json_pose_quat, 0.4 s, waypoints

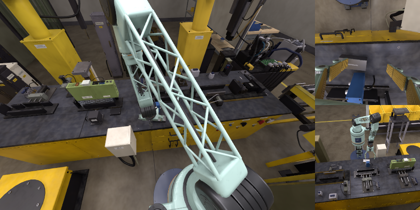R 568 186 61, 37 -7 -93, 17 98 0, 148. Camera 55 202 898, 62 -8 -78, -12 -99 0
{"arm": {"position": [0.568, 0.186, 0.061], "rotation": [0.191, 0.085, 0.978, -0.017], "gripper": 0.148}}

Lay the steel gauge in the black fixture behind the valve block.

{"arm": {"position": [0.581, 0.125, 0.051], "rotation": [0.191, 0.073, 0.979, -0.014], "gripper": 0.145}}
